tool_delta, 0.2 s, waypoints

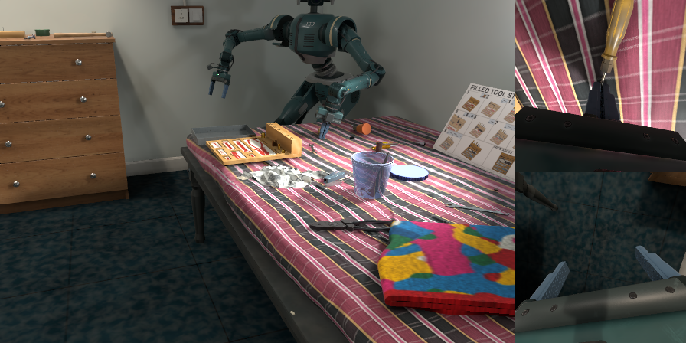R -224 487 2584, -25 94 -22, -67 0 75, 110. L 288 559 1992, -26 96 1, 96 26 -3, 3. Base. Camera 575, 0 34 94, 100 0 0

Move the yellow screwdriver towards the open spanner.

R500500500500500500500 L500500500500500500512 B500500501
